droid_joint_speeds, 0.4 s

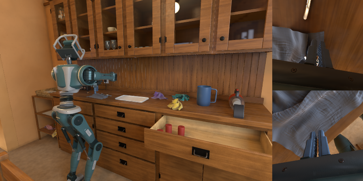R joints 81 1 -88 95 -99 93 126, 359 84 245, 1 0 -100, -53 -85 0, 6. L joints 96 42 -105 95 94 -78 -39, 492 206 240, 1 0 -100, 100 0 1, 6. Torso joints 436. Base. Camera -770 -1289 599, 80 56 -20, 57 -82 -3

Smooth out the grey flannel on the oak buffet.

[-0.10, -0.03, -0.10, -0.03, -0.09, -0.10, -0.09, 0.93, -0.11, -0.02, -0.02, -0.04, -0.08, 0.09, 0.00, 0.93, 0.000, 0.000, 0.000, 0.000]
